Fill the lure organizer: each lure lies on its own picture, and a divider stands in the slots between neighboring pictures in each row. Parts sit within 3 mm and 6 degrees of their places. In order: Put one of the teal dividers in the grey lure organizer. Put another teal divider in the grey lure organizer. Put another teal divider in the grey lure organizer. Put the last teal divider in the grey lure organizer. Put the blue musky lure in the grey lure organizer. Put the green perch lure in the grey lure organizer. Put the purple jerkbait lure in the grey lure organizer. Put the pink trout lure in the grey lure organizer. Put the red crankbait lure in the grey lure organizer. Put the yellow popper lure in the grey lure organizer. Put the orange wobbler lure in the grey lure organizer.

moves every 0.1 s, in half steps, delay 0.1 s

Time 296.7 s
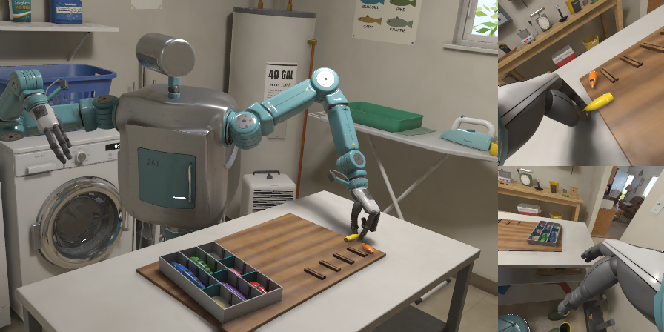C517 R383604594545588512526500403096t515488623i521606624m504606625e318605657 L594659609481597482430499571000t515465625i516446626m507457574e566560680

Lm500500497
Lt501492498m500500497
L500498500i501506498m500500497
L500492500i501507498m500500497
L500486500m500500497
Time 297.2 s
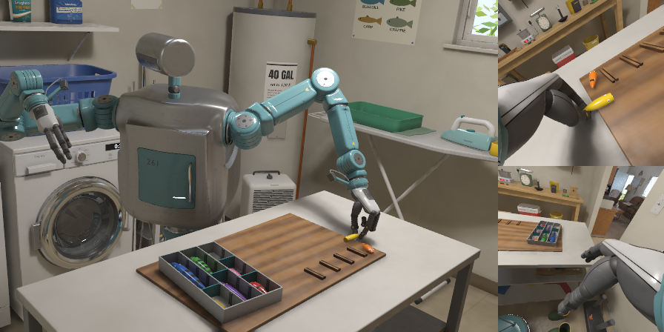C517 R383604594545588512526500403096t515488623i521606624m504606625e318605657 L594658609481597482430499571000t515464624i516446625m507456570e566560680

L501484498m500500497
L501486498m500500497
L500492500m500500497
L500496500
Lm500499497
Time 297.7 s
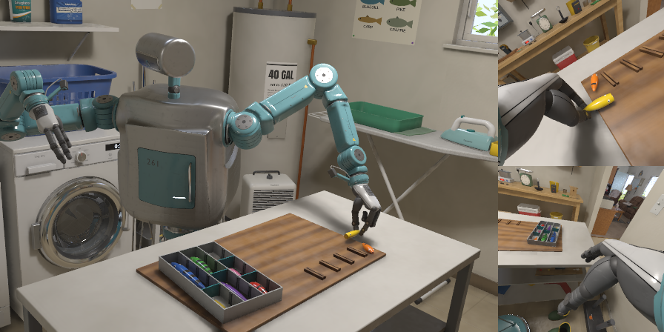C517 R383604594545588512526500403096t515488623i521606624m504606625e318605657 L594655609481597482430499571000t515464624i516446626m507456565e564557679

hold
hold
hold
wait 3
Le501508511
hold
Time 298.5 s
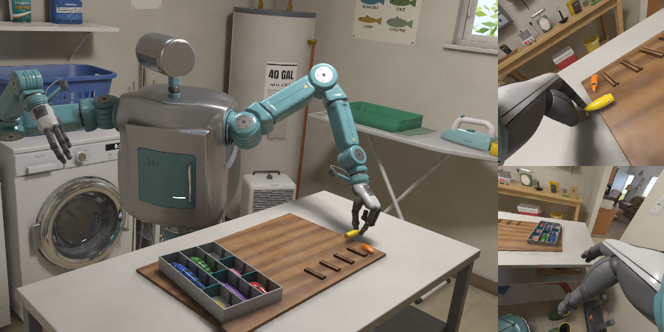C517 R383604594545588512526500403096t515488623i521606624m504606625e318605657 L594655608481597482430499571000t515464624i516446626m507455563e564557679

L499488502
L500464500
L497454495
L496468493501502498500
L496486491502504499500
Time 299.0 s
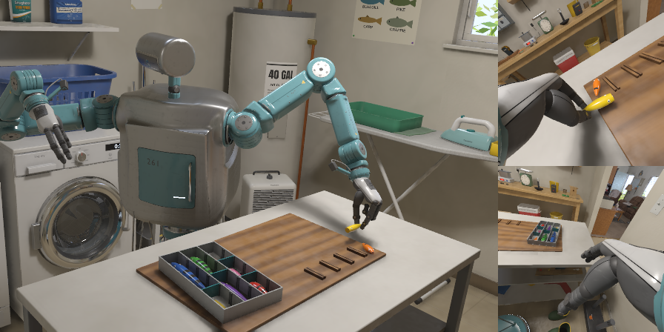C517 R383604594545588512526500403096t515488623i521606624m504606625e318605657 L594648608482597483430500571000t515464624i516446626m507455563e560549675

L497492489503504497500
L495492486503502497500
L495490488503502497500
L497490489
L506490485500500494500e504516522
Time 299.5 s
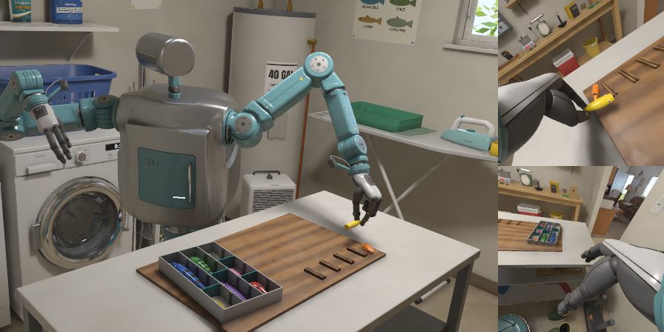C517 R383604594545588512526500403096t515488623i521606624m504606625e318605657 L593646605484598486432500573000t515464624i516446626m507455563e559546672

L511490484501498490500e519570582
L501490488504500495500e529620614
L488490492506506502500e526632596
L483490493506508502500e514582547
L488492492
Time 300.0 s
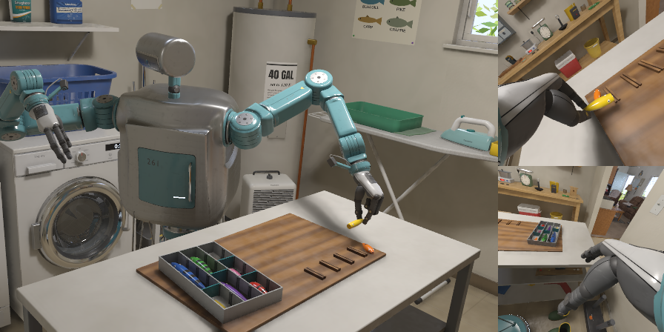C517 R383604595545588512526500403096t515488623i521606624m504606625e318605657 L593643602487598488433500574000t515464624i516446626m507455563e564570691

L494490492503502497500t501492498
L496490491503502497500
L496490491503502497500
L495490488503502497500
L495490488503504497500
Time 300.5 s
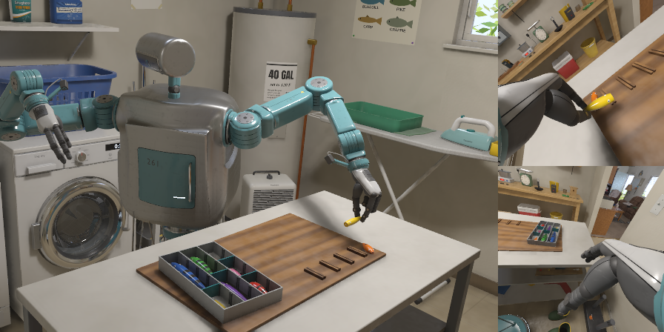C517 R383604594545588512526500403096t515488623i521606624m504606625e318605657 L591640600489599492435500576000t515464624i516446626m507455563e565568689

L497490489
L498490491503502497500
L494490484504504495500
L468482442510516486500
L440474392517532476500
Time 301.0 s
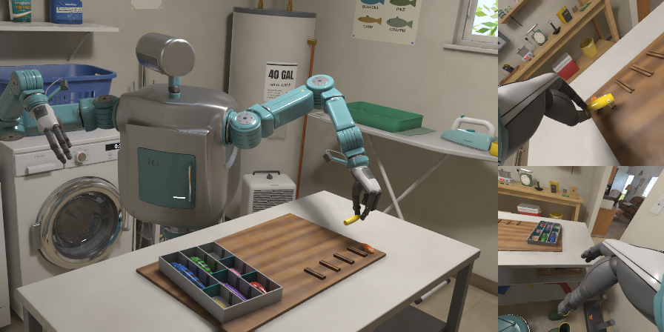C517 R383604595545588512526500403096t515488623i521606624m504606625e318605657 L588637593495600496440500580000t515464624i516446626m507455563e567566683

L423476371516540471500e544502377
L420482375511540474500e536510377
L417486386508540479500
L416492392504542485500
L414496398501542488500
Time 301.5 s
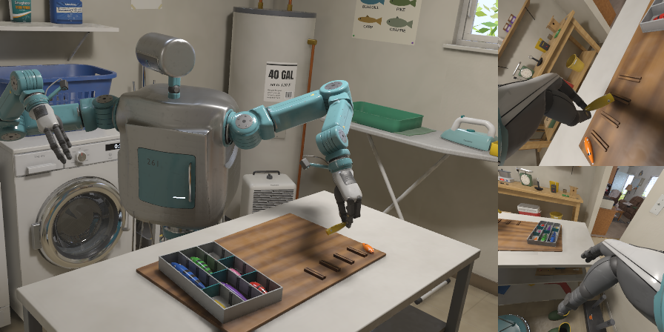C517 R383604595545588512526500403096t515488623i521606624m504606625e318605657 L568632562517598505473500596000t515464624i516446626m507455563e576570651

L412500403500542492500
L413502408499542496500
L413506410498542499500
L412510414498542501500
L409512417499540504500
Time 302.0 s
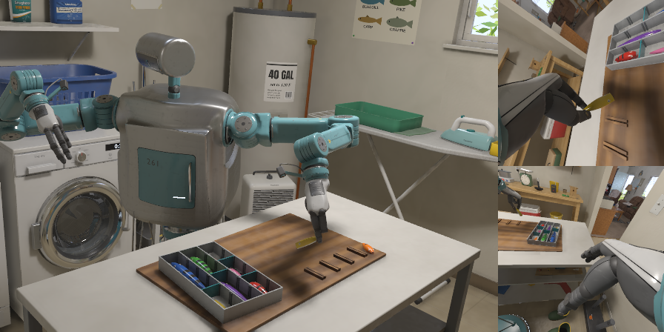C517 R383604594545588512526500403096t515488623i521606624m504606625e318605657 L548633540522598498507500600000t515464624i516446626m507455563e575597624

L408512419498540506500e441598405
L408514421500542508500e434564414
L407516423500542508500
L407518425502542509500
L408520425504542509500
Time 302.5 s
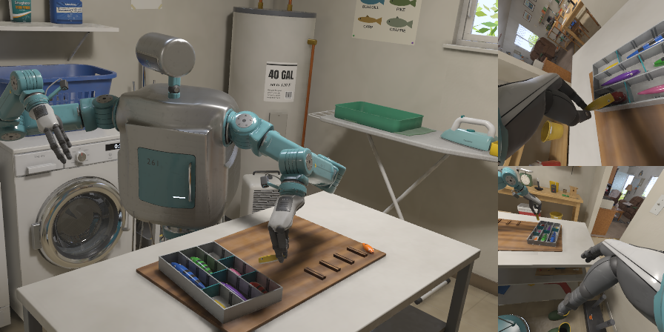C517 R383604595545588512526500403096t515488623i521606624m504606625e318605657 L523637519513599493543501590000t515464624i516446626m507455563e557615601

L412520426504540509500
L420516435504536509500
L434514445502530507500
L451510460503522505500
L464508472501516502500
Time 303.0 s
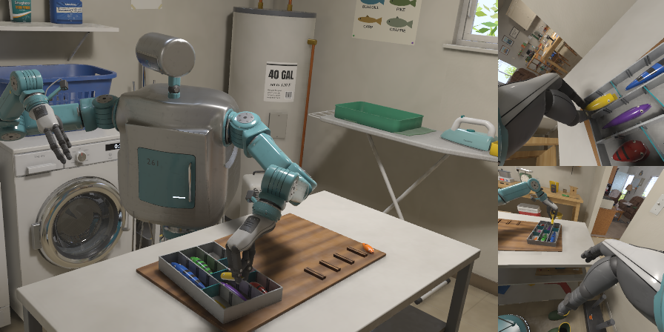C517 R383604594545588512526500403096t515488623i521606624m504606625e318605657 L502641502503600494570502572000t515464624i516446626m507455563e534613585

L481504485
L495502495500502500500t502492497i501507498
hold
hold
hold
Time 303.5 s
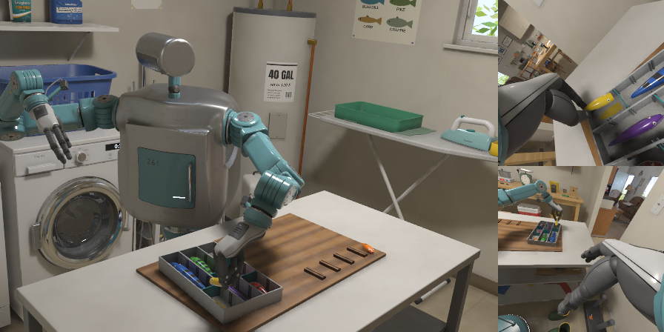C517 R383604594545588512526500403096t515488623i521606624m504606625e318605657 L498642499502600495573502568000t516463624i516446626m507455563e530612583

hold
hold
hold
L502500499
hold
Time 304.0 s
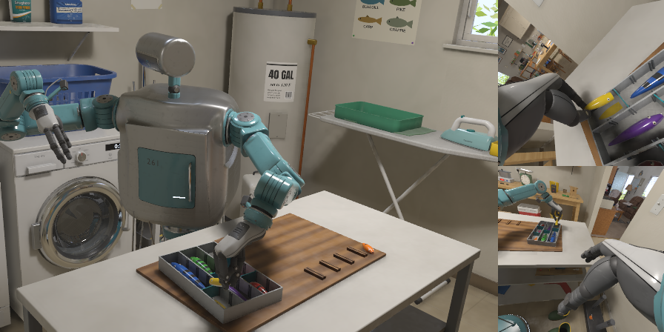C517 R383604594545588512526500403096t515488623i521606624m504606625e318605657 L499642499502600495573502568000t516463624i516445626m507455563e530612583

L500500500
Lt500494498i501508497
hold
L500506500498500499500
L500520500495502496500
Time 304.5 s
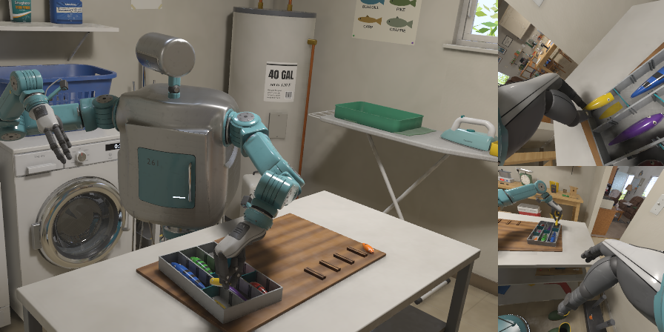C517 R383604594545588512526500403096t515488623i521606624m504606625e318605657 L499642499502600494573502568000t516463624i516446626m507455563e531612583

L500530500495502495500
L500532500497500497500
L500528500
L500526500
L498520499
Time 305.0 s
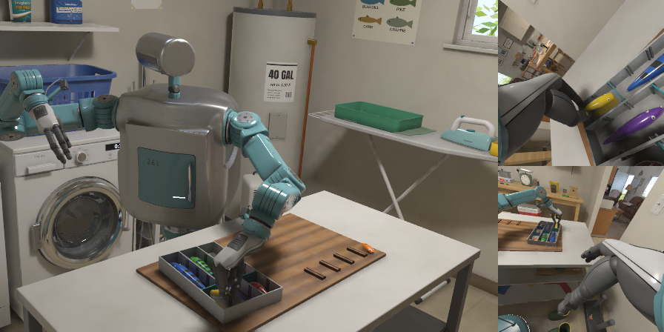C517 R383604594545588512526500403096t515488623i521606624m504606625e318605657 L499650499504600492574502568000t516463624i516446626m507455563e532617585

L498518501
L500512500
hold
L500500500
hold
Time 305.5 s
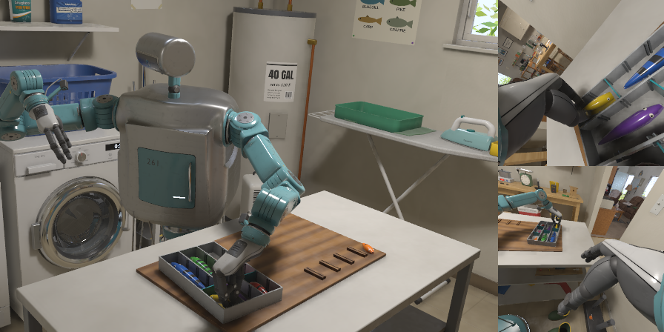C517 R383604594545588512526500403096t515488623i521606624m504606625e318605657 L499652499504600492574502568000t516463624i516446626m507455563e531618585

hold
Lt500495498i501505498
Lt500498499i500502499
Lt500501500i500499500
Lt500501500i500499500
Lt500502500i500498500
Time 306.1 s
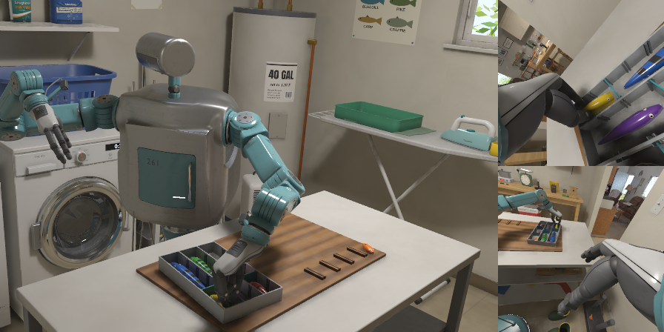C517 R383604594545588512526500403096t515488623i521606624m504606625e318605657 L499652499504600492574502568000t516465624i516445626m507455563e531618585

Lt500502500i499498500
Lt500502500
Li499496500m500500502
Lt500500501m500500504
L500494500m500501504
